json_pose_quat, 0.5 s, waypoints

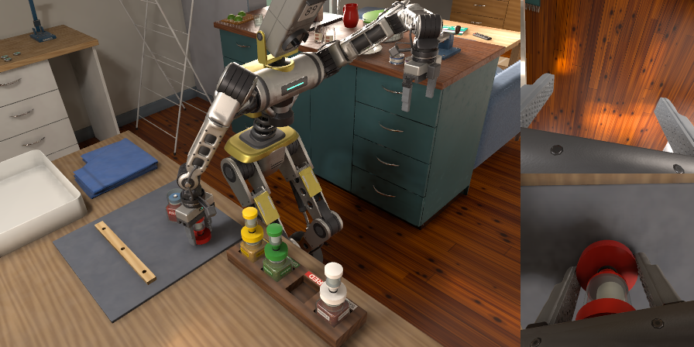R 188 -481 35, 0 0 -100, 23 -97 0, 59. L 475 140 332, 0 0 -100, 0 100 0, 110. Base. Camera 1089 -933 894, -66 51 -56, 65 76 -8
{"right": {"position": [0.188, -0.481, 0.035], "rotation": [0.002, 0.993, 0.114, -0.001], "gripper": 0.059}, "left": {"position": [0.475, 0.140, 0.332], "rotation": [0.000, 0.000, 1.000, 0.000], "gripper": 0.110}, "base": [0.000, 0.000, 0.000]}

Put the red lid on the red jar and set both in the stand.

{"right": {"position": [0.152, -0.477, 0.138], "rotation": [0.002, 0.993, 0.115, 0.000], "gripper": 0.051}, "left": {"position": [0.475, 0.141, 0.331]}, "base": [-0.001, 0.000, 0.000]}
